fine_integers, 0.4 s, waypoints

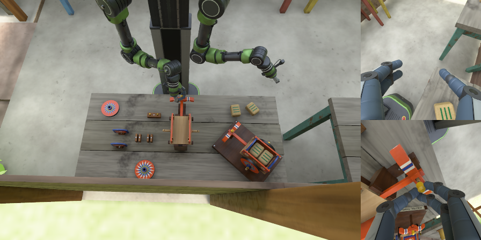R 308 82 172, -7 35 -94, -90 38 21, 0, tips 0 -11 144, 12 14 146, -12 -2 143. L 172 624 233, -36 55 -76, 90 41 -12, 73, tips 0 46 145, 12 -45 146, -12 -44 146. Base. Camera 882 108 1302, -35 -3 -94, -3 100 -2
30808,8192,17222,-16061,24988,5070,24,0,-1122,14394,1152,1383,14633,-1152,-159,14271,17208,62444,23348,-13757,-20441,-3585,7322,0,4584,14527,1152,-4451,14638,-1152,-4447,14648,0,0,0

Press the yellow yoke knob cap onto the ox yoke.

30910,8153,15997,-16096,25195,5355,0,0,-282,14067,1152,-184,13955,-1151,-390,14148,17195,62447,23348,-13758,-20434,-3571,7384,0,4532,14468,1151,-4455,14623,-1152,-4451,14632,-13,-20,-1
